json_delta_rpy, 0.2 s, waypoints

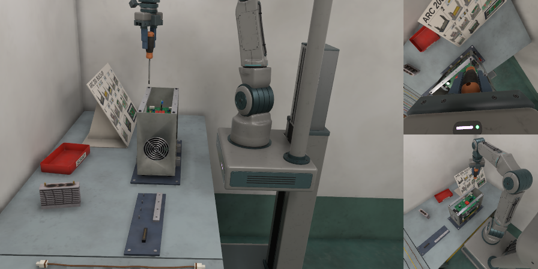R 452 -186 417, 0 0 -100, -59 -81 0, 33. Base. Camera 320 1250 639, -6 -92 -38, -100 4 6

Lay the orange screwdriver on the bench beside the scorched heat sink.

{"arm": {"position": {"x": -0.1, "y": 0.0, "z": 8.1}, "grip": 0.21}, "base": {"forward": 0.1, "left": 0.0, "turn_left": 0.0}}
